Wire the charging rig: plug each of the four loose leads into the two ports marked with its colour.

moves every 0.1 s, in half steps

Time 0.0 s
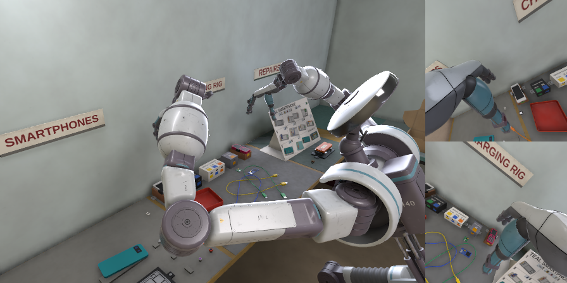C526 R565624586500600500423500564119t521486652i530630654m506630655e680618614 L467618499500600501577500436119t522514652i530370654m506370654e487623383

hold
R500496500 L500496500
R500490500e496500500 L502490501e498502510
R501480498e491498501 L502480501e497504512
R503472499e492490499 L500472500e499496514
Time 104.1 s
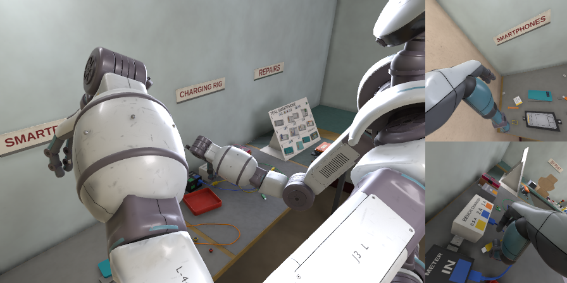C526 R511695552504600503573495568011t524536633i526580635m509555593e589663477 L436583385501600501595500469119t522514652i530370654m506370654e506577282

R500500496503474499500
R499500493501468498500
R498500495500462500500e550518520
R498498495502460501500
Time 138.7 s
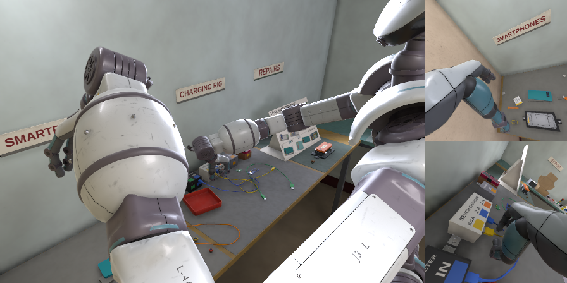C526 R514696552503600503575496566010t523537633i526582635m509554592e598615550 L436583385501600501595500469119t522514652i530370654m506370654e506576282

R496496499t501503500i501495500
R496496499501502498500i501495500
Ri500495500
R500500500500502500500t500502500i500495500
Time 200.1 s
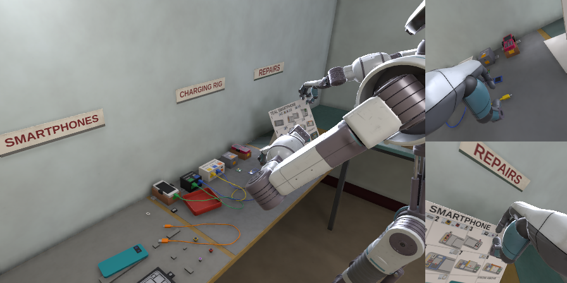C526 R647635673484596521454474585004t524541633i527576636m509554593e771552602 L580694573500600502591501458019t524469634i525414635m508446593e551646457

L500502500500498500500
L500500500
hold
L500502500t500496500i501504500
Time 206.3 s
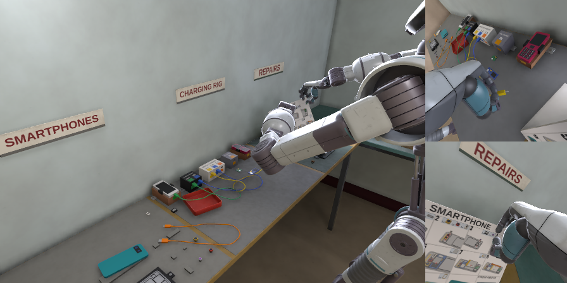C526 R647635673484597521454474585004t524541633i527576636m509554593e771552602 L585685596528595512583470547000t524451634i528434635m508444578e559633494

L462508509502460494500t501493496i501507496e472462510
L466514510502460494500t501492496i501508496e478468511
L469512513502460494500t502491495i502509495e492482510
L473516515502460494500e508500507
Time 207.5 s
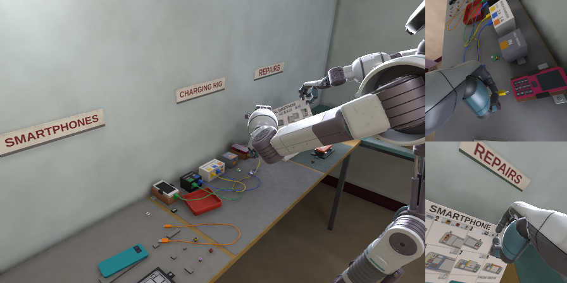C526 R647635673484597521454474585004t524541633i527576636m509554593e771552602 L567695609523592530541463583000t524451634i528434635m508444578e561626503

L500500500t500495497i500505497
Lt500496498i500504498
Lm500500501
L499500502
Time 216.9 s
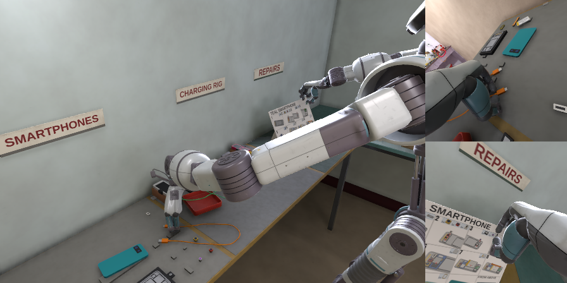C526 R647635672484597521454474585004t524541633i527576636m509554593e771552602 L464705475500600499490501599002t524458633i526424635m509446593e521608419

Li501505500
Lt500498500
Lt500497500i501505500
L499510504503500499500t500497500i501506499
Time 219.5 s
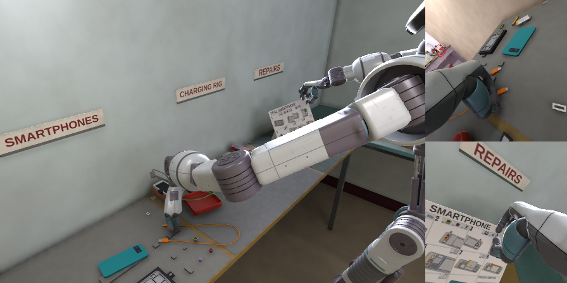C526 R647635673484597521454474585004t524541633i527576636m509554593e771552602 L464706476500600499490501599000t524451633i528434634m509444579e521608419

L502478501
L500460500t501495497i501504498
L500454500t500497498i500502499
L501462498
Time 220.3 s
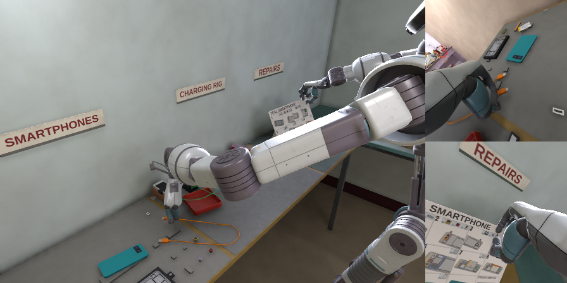C526 R647635673484597521454474585004t524541633i527576636m509554593e771552602 L464696476500600500490500599000t524451633i528433634m509444579e519604415

hold
L506490500
L515478500
L528456500
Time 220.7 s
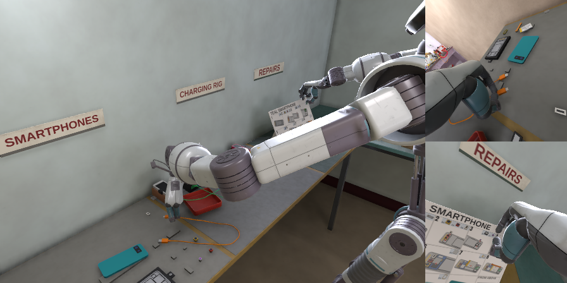C526 R647635673484596521454474585004t524541633i527576636m509554593e771552602 L466693476500600499490501599000t524451633i528433634m509444579e519603414

L542438502500502500500
L557420503500510500500t501496498e494462457
L569412506500520500500t501495498i501504499e493456454
L574408508499530497500t501494498i501504498e494452455
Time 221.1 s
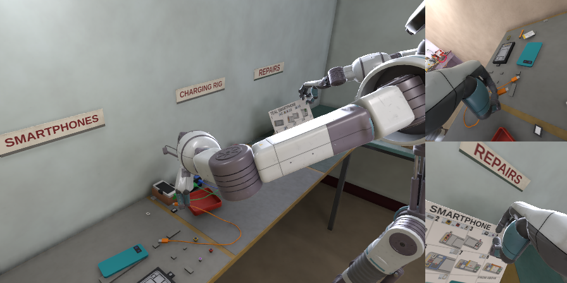C526 R647635673484597521454474585004t524541633i527576636m509554593e771552602 L478677477499600500499500600000t524451633i528433635m509444579e518596405

L578408510499534497500t501493497i501505497e491442462
L578408510499538497500t501492496i501507497e487426467
L579412506499538497500i501508496e489420470
L580416500500538500500t501492496e492424471
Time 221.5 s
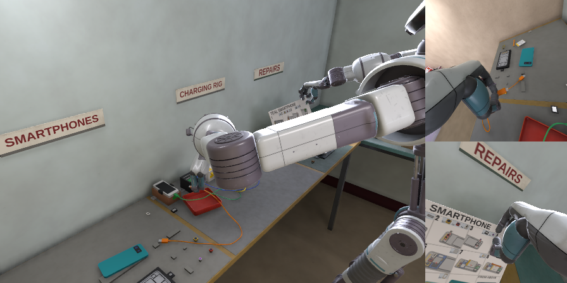C526 R647635673484597521454474585004t524541633i527576636m509554593e771552602 L493659478498600500525501597000t524451633i528434635m509444579e517583398

L579416497501536503500i501506497e497426471
L575426491500536504500t501495497i501504498m500500501e499434470
L567426488501534507500t501494497i501505498m500500502e504436469
L555428481501534509500t501493497i501506497e508440464
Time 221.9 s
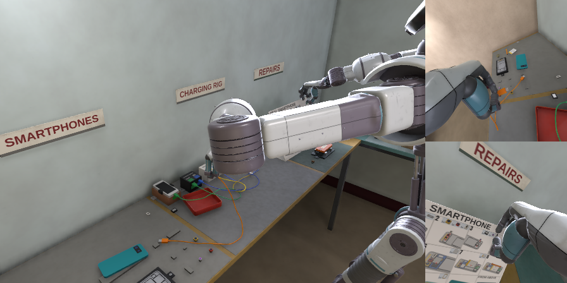C526 R647635673484597521454474585004t524541633i527576636m509554593e771552602 L508643476493600502548502588000t524451633i528433635m509445580e517569391

L534422475501534513500t501493496e515442452
L512422464500536515500t501492496i501507496e525452437
L489420457499536519500m500500499
L468424451497534518500t501491495i501508496
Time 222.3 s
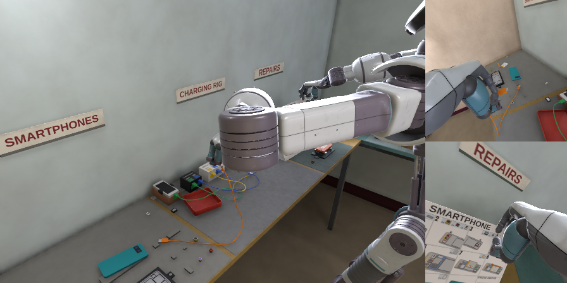C526 R647635673484596521454474585004t524541633i527576636m509554593e771552602 L509629471483598505566508575000t524451633i528433635m509445581e521560379

L448428447494534519500t501493496i501506497
L433428447494532521500t501496498i501503499m500500501
L426428449492532520500m500501503
L424428452491532522500m500501504
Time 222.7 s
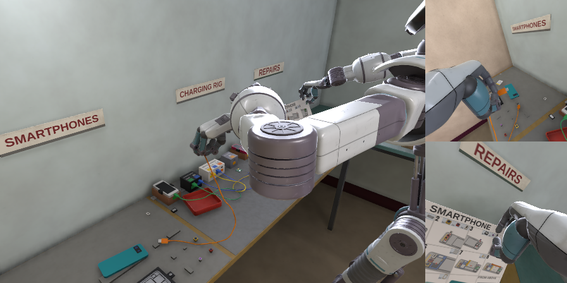C526 R647635673484596521454474585004t524541633i527576636m509554593e771552602 L495612459470595505581522555000t524451634i528433635m509445582e533560359

L425424457491532522500t500495498i500504498
L431424462490532524500t500494497e566510427
L439422469488532523500t501494497i501505497e560512436
L450422480488532525500t501493497i501506497m500500499e552512450
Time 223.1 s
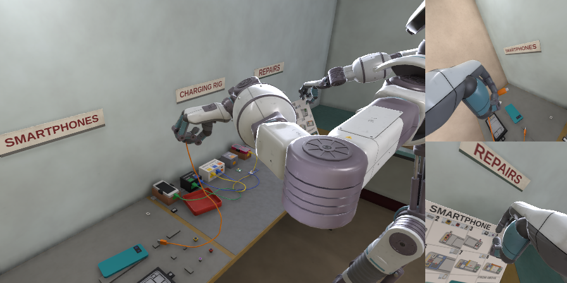C526 R647635673484596521454474585004t524541633i527576636m509554593e771552602 L481597452457590506586539534000t524451634i528433635m509446584e546562345

L458422492486532525500t501493496m500499498
L468424500487534523500t501492496i501507496
L474414507488532525500t501494497i501505497
L477408508487530527500t501496498i501503498m500500501
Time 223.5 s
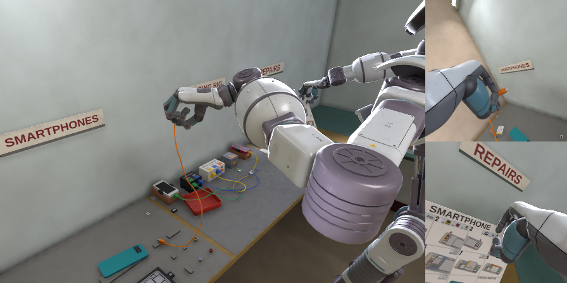C526 R647635673484596521454474585004t524541633i527576636m509554593e771552602 L474580452445583508583555510000t524451634i528433635m509445582e554563338

L477402510487528527500m500501502e519506486
L480394512491524529500i501504498m500501503e515508489
L490388515497516529500t500495497e503506497
L501390518501510529500i501505498m500500501e493502506
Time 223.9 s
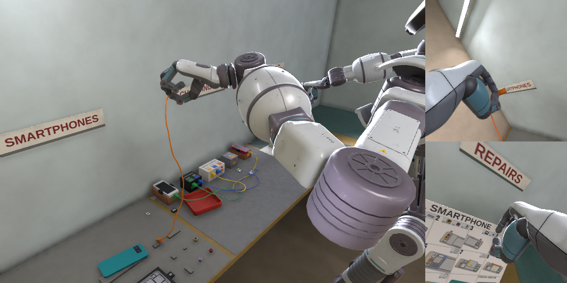C526 R647635672484597521454474585004t524541633i527576636m509554593e771552602 L471558454431572511572570495000t524451634i528433635m509446585e556563336

L512384520506504528500t501494497i501505497m500500499e485498511
L519390527509502527500i501506497m500500498e475494520
L523396539512502524500t501493496e461492532
L529408557514504519500t501492496i501507496m500499498e450486545
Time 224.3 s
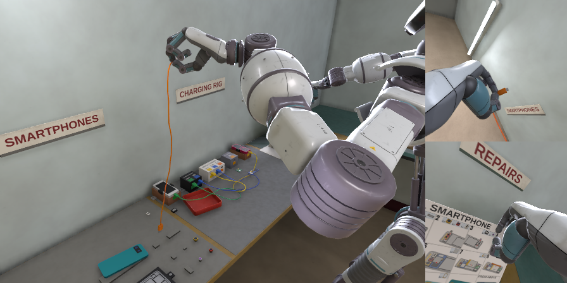C526 R647635672484597521454474585004t524541633i527576636m509554593e771553602 L475535460420558517558581498000t524451634i528433635m509446583e551563340

L535428579516506513500m500499498e436482556
L539458595517508507500i501508496m500499498
L542474605517510500500t501491495m500500498
L542494610515510495500m500500498
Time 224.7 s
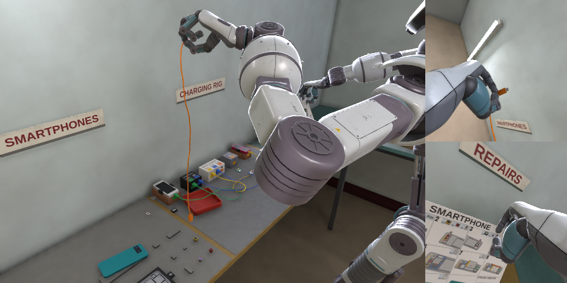C526 R647635673484597521454474585004t524541633i527576636m509554593e771552602 L482527480420553528556583504000t524451634i528434636m509445581e538558353

L547496609517510494500i501508495m500500498
L551494604517510494500i501507496
L556496602516510491500t501493497i501506497
L562496598514510491500t501496498i501503498m500500502
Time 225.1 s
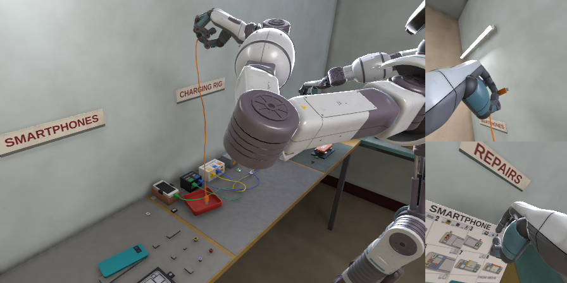C526 R647635673484597521454474585004t524541633i527576636m509554593e771552602 L493526502425553540561579510000t524451634i528434636m509444579e525552372

L567496596514510491500m500501504e452468604
L573496592514510491500i501504498m500501504e458466604
L576496589515510489500t501495497e463468608
L580494586513510488500i501505497m500500499e469470610
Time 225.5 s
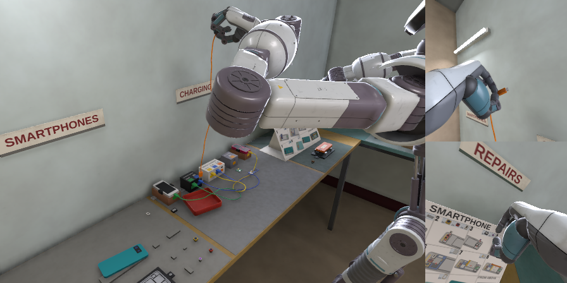C526 R647635673484596521454474585004t524541633i527576636m509554593e771552602 L508525521432553551567573514000t524451634i528433636m509445583e516546393

L578496585513510488500m500499498e474472614
L581496584513510488500i500504498m500499497e479474617
L583500583514510486500i500505498e483478618
L588494576514510486500i500504498m500500498e492474617
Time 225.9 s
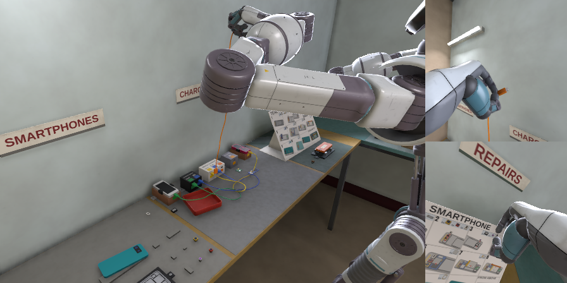C526 R647635673484596521454474585004t524541633i527576636m509554593e771552602 L525524538440553560574565516000t524451634i528434636m509444580e512541416

L593498569512510486500e496478617
L593496559512510487500i501504498e503474607
L588496548510510487500e513444581
L582496537507508488500e523412555
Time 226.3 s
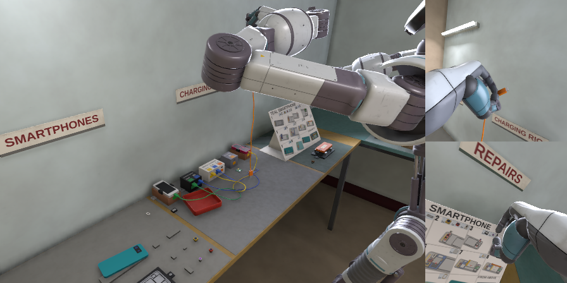C526 R647635673484597521454474585004t524541633i527576636m509554593e771552602 L543524550449553568581557516000t524451634i528434636m509445579e512534437

L588492533508508486500e535388546
L597496532509510484500t501494497i501506497e542390551
L576498526505508487500t501493496e533422541
L537500515t501492496i501507496e517464522
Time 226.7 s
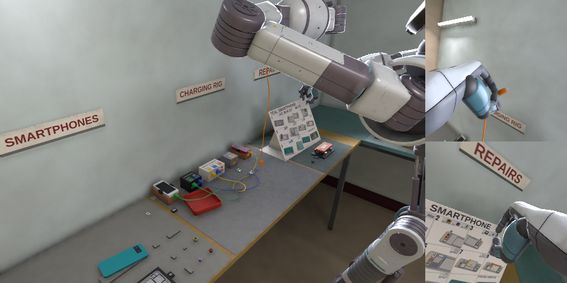C526 R648635673484597521454474585004t524541633i527576636m509554593e771552602 L560523556457553573586549514000t524451634i528434636m509445579e519514447

Lt501491495i501508495
Lt501492496i501506496
Lt501495498i501504498m500499499
hold
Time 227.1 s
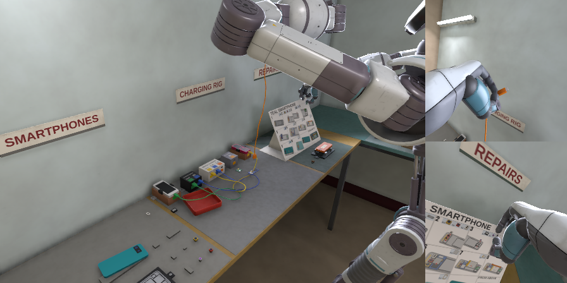C526 R647635672484597521454474585004t524541633i527576636m509554593e771552602 L560523556458554573586549514000t524451634i528433636m509444579e519513448

hold
L506500502m500501501
hold
hold
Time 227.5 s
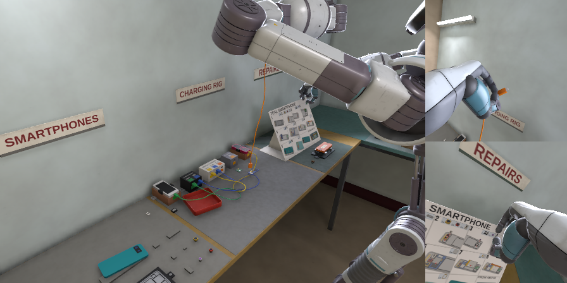C526 R647635673484597521454474585004t524541633i527576636m509554593e771552602 L561523556458554573586549514000t524451634i528433636m509445579e520513448

hold
hold
hold
L543498515505504493500e521464528
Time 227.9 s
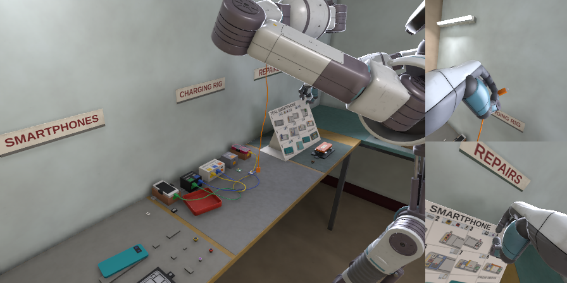C526 R647635673484597521454474585004t524541633i527576636m509554593e771552602 L560523556458554573586549514000t524451634i528433636m509445579e520513448

L586496532508508486500e541438559
L615492542509510484500t501495497e554428580
L616494544507510483500t501494497i501505497e555440582
L612498543505510483500t501495497m500499499e560438576
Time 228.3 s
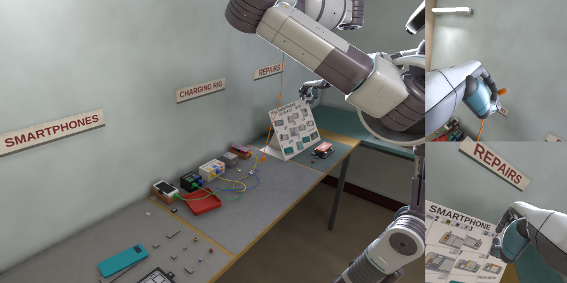C526 R648635673484597521454474585004t524541633i527576636m509554593e771552602 L583522565469553579592538510000t524451634i528433636m509445579e529500462

L608496541506512481500t501494497e572422557
L607492539506512481500t501493496i501506496e588402538
L608494537504512480500t501492496i501507496e587416537
L610498538501510481500i501508496e572452557
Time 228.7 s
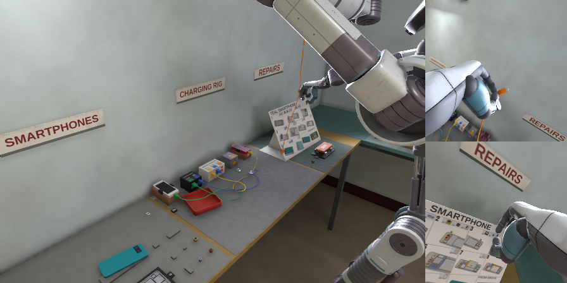C526 R647635672484597521454474585004t524541633i527576636m509554593e771552602 L605521573482553583597525505000t524451634i528434636m509444578e545484472

L607504541501510481500t501491495e558482571
L590534545494510483500i502509495e539512580
L565564541489510485500e514550588
L524586527484506491500
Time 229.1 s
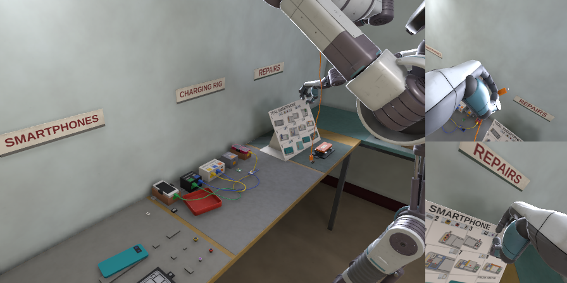C526 R648635673484596521454474585004t524541633i527576636m509554593e771552602 L622527580492557582599515499000t524451634i528434636m509444578e554485488

L485604511482502497500
L461610501480498503500e476548523
L456606497479498504500t501493496i501506496e477542514
L451604498477496504500t501492496i501507496e475542509
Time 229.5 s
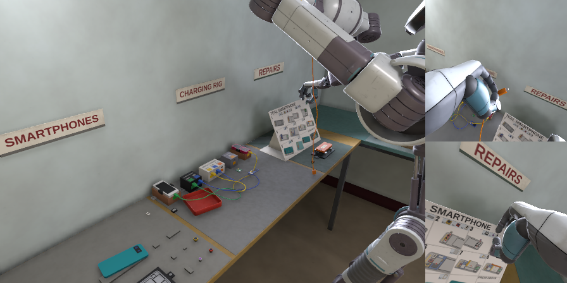C526 R647635672484597521454474585004t524541633i527576636m509554593e771552602 L617549582492568573599515497000t524451634i528434636m509444578e550495495

L447604498477496504500i501508496e472546506
L439598497477496504500i501507496e468544498
L431596494477494504500t501493496i501506496e464544492
L426590485478492502500t501492496i501507496e463542485
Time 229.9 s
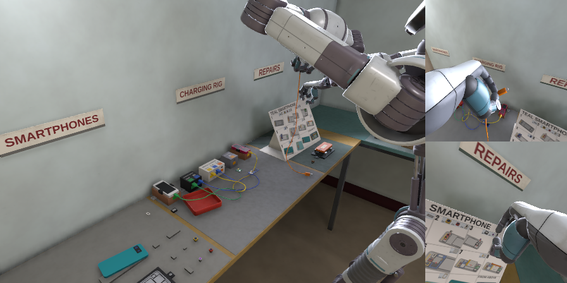C526 R647635673484597521454474585004t524541633i527576636m509554593e771552602 L603573580487579559598517498000t524451634i528434636m509444578e543505495

L427586477478492500500t501493496i501506496e463538479
L436588461479490498500t501492496i501507496e462542481
L447588449477488497500t501495498i501504498e464544483
L456584437480488496500m500501503e469542481
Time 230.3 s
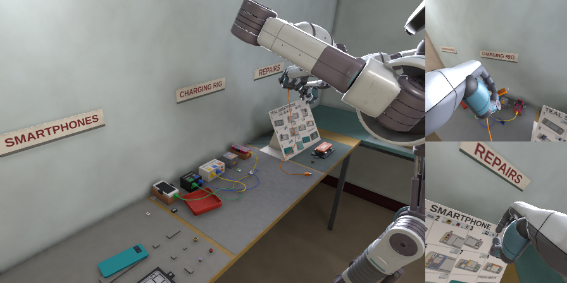C526 R647635672484597521454474585004t524541633i527576636m509554593e771552602 L590590571485587546599516503000t524451634i528433636m509444578e535513491

L462582433481486494500m500501505e468542478
L464584428480484492500t501495497e468546478
L463584427480484492500t501494497i501505497e468548477
L459586430481482493500i501506497e467548474
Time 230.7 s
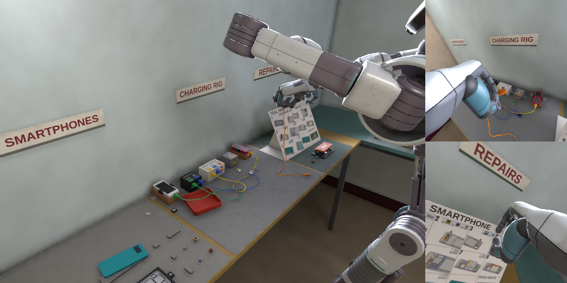C526 R647635673484597521454474585004t524541633i527576636m509554593e771552602 L583608556486593533599511511000t524451634i528433636m509445583e529523486

L456584433482480491500t501493496e469550470
L449584439480480490500i501507496m500500499e467552465
L445586444480480490500t501492496e466554461
L437586453482478491500t501494497i501505497m500500498e469554460
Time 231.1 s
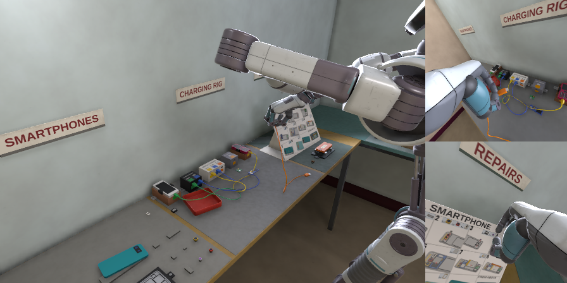C526 R647635673484597521454474585004t524541633i527576636m509554593e771552602 L573625543489597519597506524000t524451634i528434636m509445582e522533479

L433586462482476491500t501496498i501504498m500501500e473552461
L432594481482474491500m500501502e482556475
L436598503485472490500m500500503e491560496
L444600527488470491500m500500503e500562517
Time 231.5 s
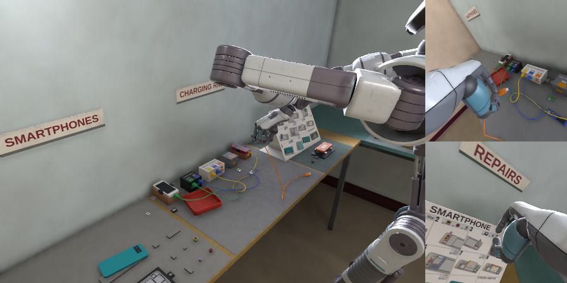C526 R647635672484596521454474585004t524541633i527576636m509554593e771552602 L560644540494600506591503541000t524451634i528433636m509445584e518544474

L454600546490468492500e509566538
L462594562494468498500e520564553
L472590571498470499500e529564563
L482588577500472500500e535568568
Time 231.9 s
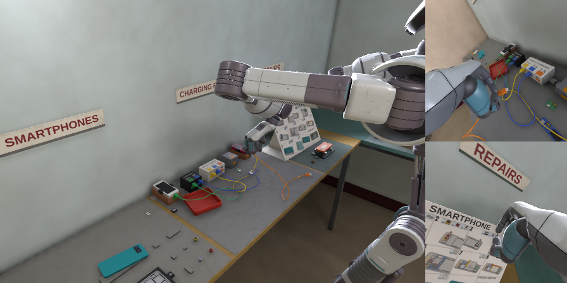C526 R647635673484597521454474585004t524541633i527576636m509554593e771552602 L552664552496600501580503560000t524451634i528433636m509446586e521558484

L487586581501472503500e542568573
L492584585503474503500m500500501e548568573
L496584585503478503500e553568571
L501582584504480501500t501495497e561568569
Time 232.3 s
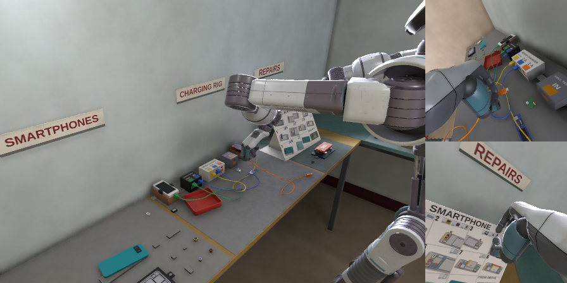C526 R647635673484597521454474585004t524541633i527576636m509554593e771552602 L550681569495600500568504573000t524451634i528433636m509446586e531572498

L500580582504482501500i501505497m500500499e564566567
L488564573504488501500t501494497m500500498
L479546558504494501500i501506497e540550533
L475524542t501493496m500500498e524534516
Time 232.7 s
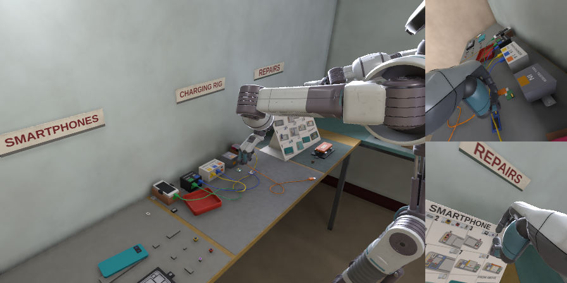C526 R647635673484597521454474585004t524541633i527576636m509554593e771552602 L548693581495600500562503579000t524451634i528434636m509446585e542584509

L479512526t501492496i501507496m500499498
L488506513m500499497
L496500505
Lt501495498i501504498m500500498
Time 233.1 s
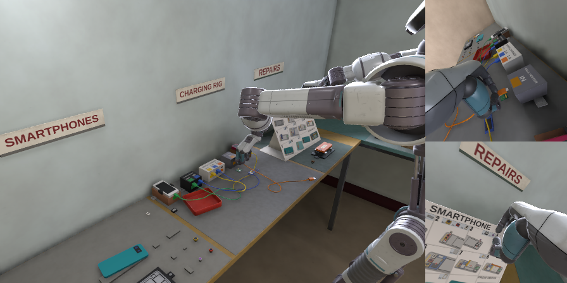C526 R647635673484597521454474585004t524541633i527576636m509554593e771552602 L545695585495600501562503579000t524451634i528434636m509445581e544587510

hold
hold
Lm500500501
L498500499t500495497m500500499
L496500500
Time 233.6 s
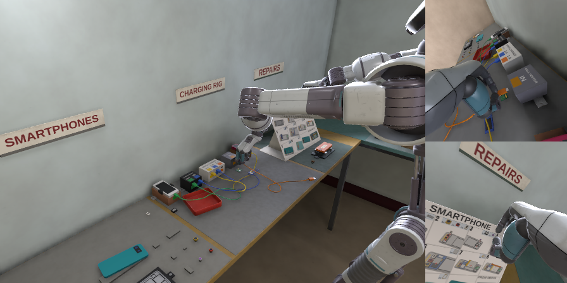C526 R647635673484597521454474585004t524541633i527576636m509554593e771552602 L545695585494600501562502578000t524451634i528433636m509445581e543586510

hold
hold
hold
L499502502501500503500
